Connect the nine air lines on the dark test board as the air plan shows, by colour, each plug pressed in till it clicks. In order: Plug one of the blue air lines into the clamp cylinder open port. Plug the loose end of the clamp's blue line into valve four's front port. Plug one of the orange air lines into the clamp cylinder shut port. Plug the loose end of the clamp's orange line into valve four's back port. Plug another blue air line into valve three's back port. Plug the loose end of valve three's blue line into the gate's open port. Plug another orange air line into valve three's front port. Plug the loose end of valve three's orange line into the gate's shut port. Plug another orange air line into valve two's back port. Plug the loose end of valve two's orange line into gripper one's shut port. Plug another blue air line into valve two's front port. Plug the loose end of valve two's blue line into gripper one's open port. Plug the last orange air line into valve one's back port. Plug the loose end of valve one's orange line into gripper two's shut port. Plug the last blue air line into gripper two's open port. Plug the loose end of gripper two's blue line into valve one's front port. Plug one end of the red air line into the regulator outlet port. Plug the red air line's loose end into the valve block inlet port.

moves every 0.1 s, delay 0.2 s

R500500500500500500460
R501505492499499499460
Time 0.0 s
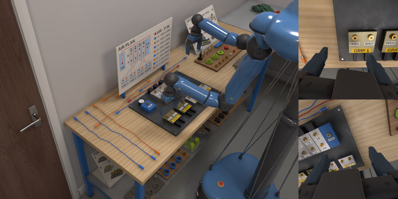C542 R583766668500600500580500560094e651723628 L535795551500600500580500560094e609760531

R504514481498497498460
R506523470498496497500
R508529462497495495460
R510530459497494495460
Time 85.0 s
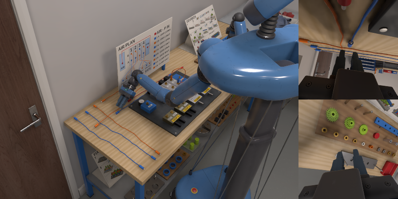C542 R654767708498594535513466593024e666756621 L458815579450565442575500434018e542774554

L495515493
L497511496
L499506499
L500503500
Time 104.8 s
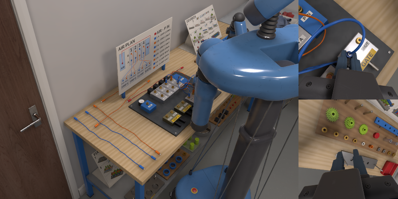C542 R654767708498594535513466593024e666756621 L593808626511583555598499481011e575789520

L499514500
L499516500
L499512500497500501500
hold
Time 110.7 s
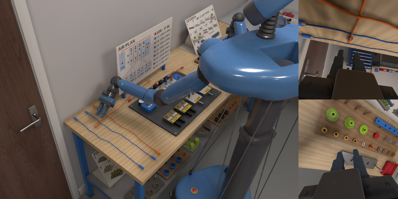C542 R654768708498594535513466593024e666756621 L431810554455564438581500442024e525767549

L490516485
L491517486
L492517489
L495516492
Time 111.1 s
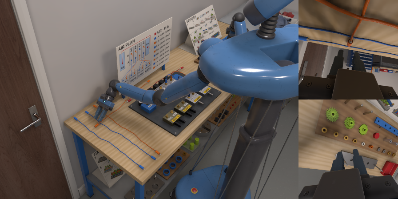C542 R654768708498594535513466593024e666756621 L428815550455564438581500442024e523766547

L497512495
L498508497
L499504499
hold
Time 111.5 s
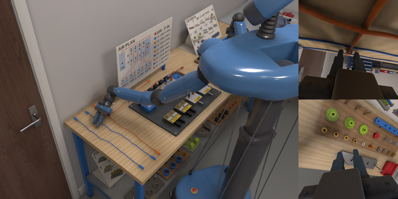C542 R654768708498594535513466593024e666756621 L425822546455564438581500441024e520764547

hold
L500503499500500499476
hold
hold
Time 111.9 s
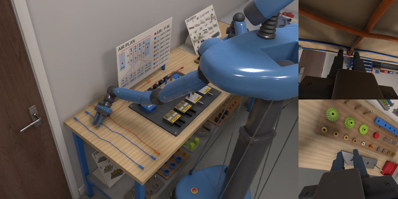C542 R654768708498594535513466593024e666756621 L425822546455564438581500441025e519763547

hold
hold
hold
hold
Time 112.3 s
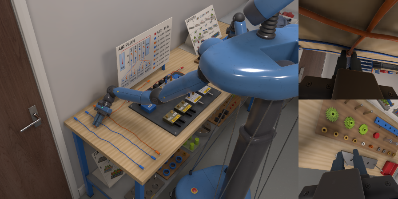C542 R654768708498594535513466593024e666756621 L425822546455564438581500441012e519763547

hold
L501489499
L500474497
L497462489
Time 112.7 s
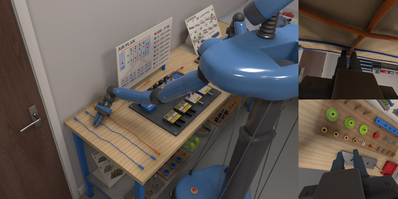C542 R654768708498594535513466593024e666756621 L425822547455564438581500441011e519763547

L496458477
L494462462499499500500
L491468450499498500500
L490472444499497500500
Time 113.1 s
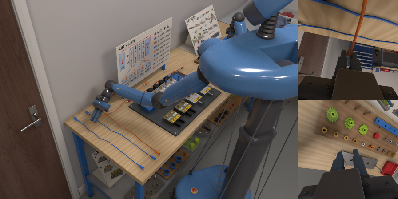C542 R654768708498594535513466593024e666756621 L423805539455565438581500441011e522767543

L490473443
L491473443499498501500
L491472444499498501500
L491470445499497501500
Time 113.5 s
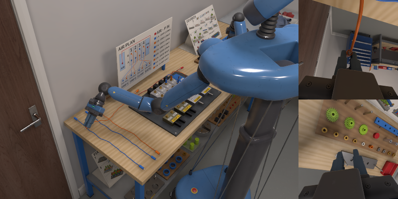C542 R654767708498594535513466593024e666756621 L419793515457564436583499444011e520769533

L492468445499497502500
L492467446499497502500
L492467446500497501500
L491466446500497501500
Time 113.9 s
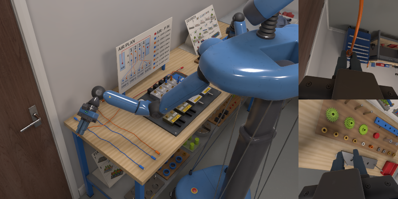C542 R654768708498594535513466593024e666756621 L415780491459563434585500447011e516767524

L491467447499497501500
L491467448499497501500
L491468449500496500500
L491470451501496500500
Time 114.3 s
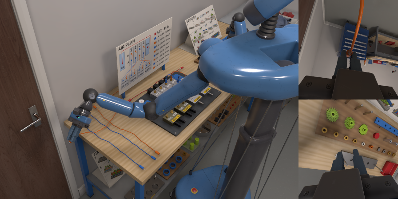C542 R654767708498594535513466593024e666756621 L411766467461562432587501451011e509760514

L492473455501496499500
L493476460501497498500
L496481469502497499500
L506494497504496504500
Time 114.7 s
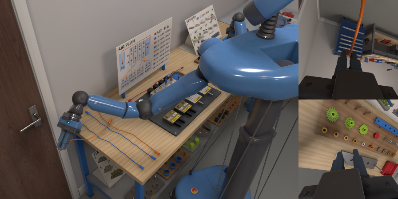C542 R654767708498594535513466593024e666756621 L407753446466563430590500457011e500747503

L517507528506495510500
L524515547508495513500
L528516555510495514500
L531515557512496513500
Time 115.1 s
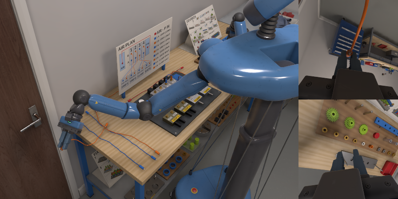C542 R654767708498594535513466593024e666756621 L411752449465565433592512463011e500747501

L532514557512498512500
L532513557513499511500
L533512558513500510500
L533510559513501509500
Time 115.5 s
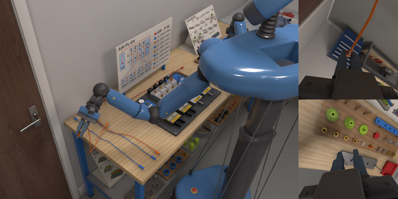C542 R654768708498594535513466593024e666756621 L424759474454568443589535471011e513764511

L531508556513501508500
L520505535509501505500
hold
hold
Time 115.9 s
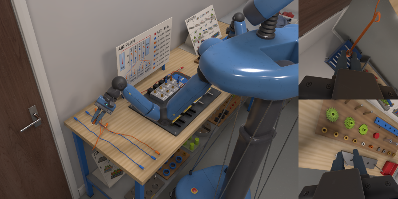C542 R654768708498594535513466593024e666756621 L436762495445570455583551477011e527775519

hold
L500500500
hold
hold
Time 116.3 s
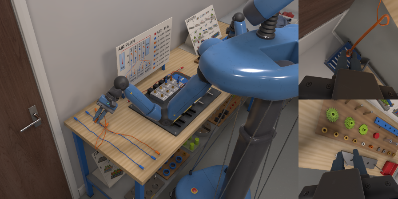C542 R654767708498594535513466593024e666756621 L438763498444571458582552478011e529776520

hold
hold
hold
L515502525506501503500
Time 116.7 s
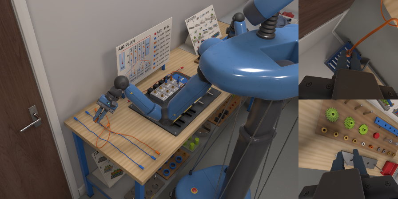C542 R654768708498594535513466593024e666756621 L438763498444571458582552478011e529776520

L530505551512503505500
L535505561515504505500
L535504561516505504500
L534504560516506503500
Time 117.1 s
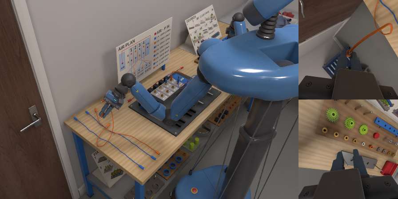C542 R654767708498594535513466593024e666756621 L446764512439573468579559482011e535779522

L533505559516507502500
L534505559516508500500
L536504560515509499500
L537503560515509497500
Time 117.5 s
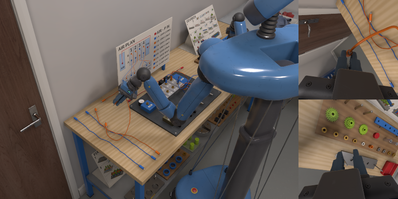C542 R654768708498594535513466593024e666756621 L461766538434575491575565490011e546784527

L539503560515509496500
L540503559515510495500
L541504557515510493500
L542503556514510492500
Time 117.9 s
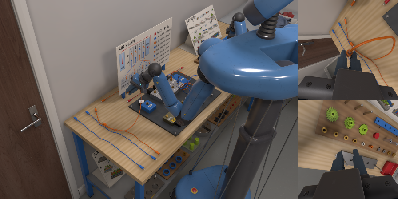C542 R654768708498594535513466593024e666756621 L478767564438577515577564494011e555786529

L544504555513510491500
L548504553512509490500
L550503551512509488500
L553502548511509487500
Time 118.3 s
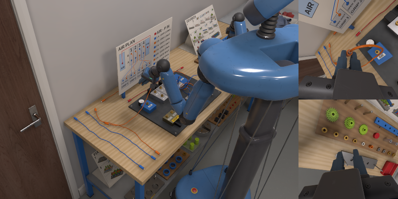C542 R654767708498594535513466593024e666756621 L497769587451578539583555495011e560786531

L555502545510508486500
L557502541509506484500
L559502539508504483500
L559504538507501481500
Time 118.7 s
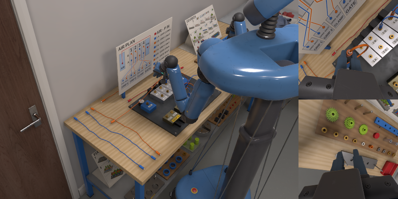C542 R654768708498594535513466593024e666756621 L520770607471579555592539492011e564787533

L556508537506497479500
L541522532505492480500
L523537525503490484500
L510545514502492490500
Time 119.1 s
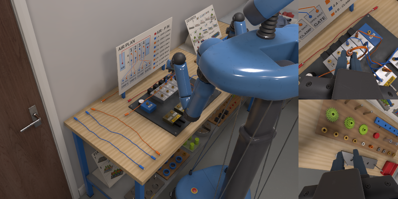C542 R654768708498594535513466593024e666756621 L542772621490579561599516495011e567786536

L504545505501496495500
L501540500
L501534498
L501527498
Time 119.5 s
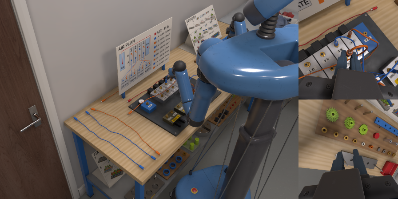C542 R654768708498594535513466593024e666756621 L549792629496578562600500507011e572788528

L501520499
L500511499
hold
hold
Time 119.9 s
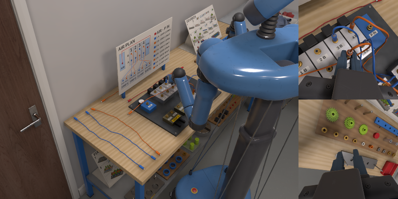C542 R654768708498594535513466593024e666756621 L549803628496578562600500507011e574789522

hold
hold
L500504499
L500509498501499501500
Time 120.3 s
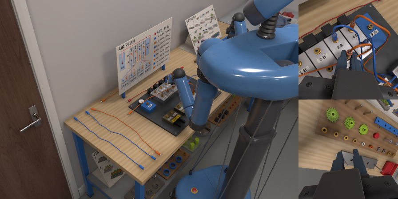C542 R654768708498594535513466593024e666756621 L549803628496578563600500507011e574789521

L500509499
L501508499
L500507500
L500506500
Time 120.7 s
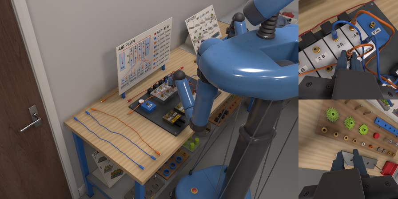C542 R654768708498594535513466593024e666756621 L549806628495577563600500507011e574789519

L500505499
hold
hold
hold
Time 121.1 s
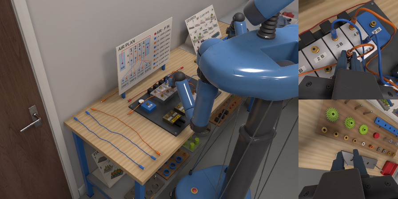C542 R654767708498594535513466593024e666756621 L549808628495577564600501507011e575789518

hold
L499508499
L499512499
L499514499
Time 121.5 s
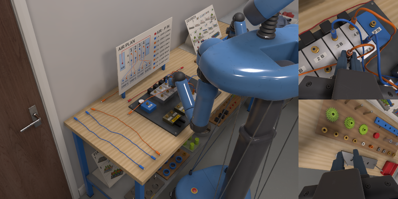C542 R654767708498594535513466593024e666756621 L549808628495577564600501507011e575789518

L499516499
L500515499
L500512499
L500508499
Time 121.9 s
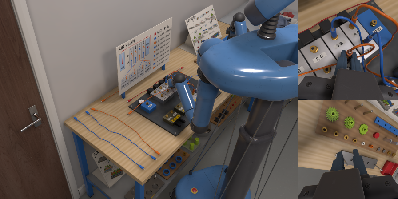C542 R654767708498594535513466593024e666756621 L549809628495575566600501507011e575789517

L500504499
L500501499
L500499499
L500498499
hold
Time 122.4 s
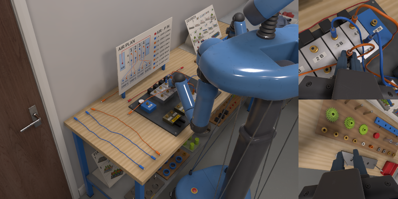C542 R654768708498594535513466593024e666756621 L549809628495576564600501507011e575789517

hold
hold
L500499499
hold
hold
hold
L500499499500500500513
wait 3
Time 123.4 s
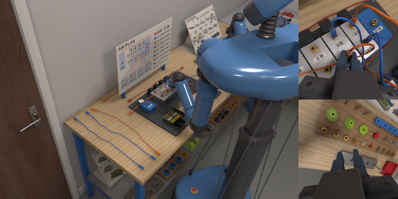C542 R654768708498594535513466593024e666756621 L549809628495577563600500507011e575789518

hold
hold
L500496497
L501485490
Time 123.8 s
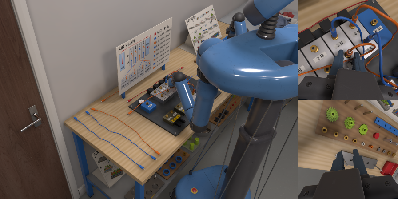C542 R654767708498594535513466593024e666756621 L549809628495577563600500507024e575789518

L501473483
L501462480
L501453481
L500445485499501501500
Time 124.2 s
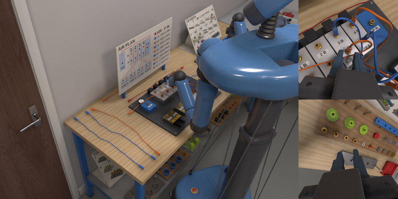C542 R654768708498594535513466593024e666756621 L549803624495577563600500507024e575789516

L494449487496505506500
L480470486491512515500
L468494483485517522500
L459514479480519525500
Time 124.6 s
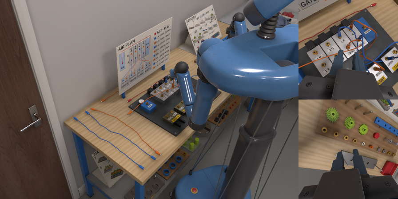C542 R654767708498594535513466593024e666756621 L548781616494578562600505504024e573788524

L454527477476518524500
L451532474473516522500
L449532472470515520500
L447528471468514517500
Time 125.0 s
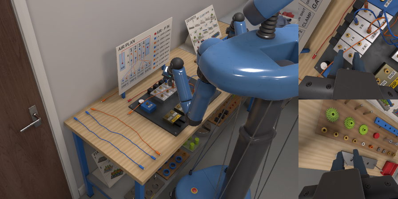C542 R654768708498594535513466593024e666756621 L532785608479588542590534473024e569788530

L447522470468513514500
L450515471469511511500
L453509473470510508500
L458505476473509505500
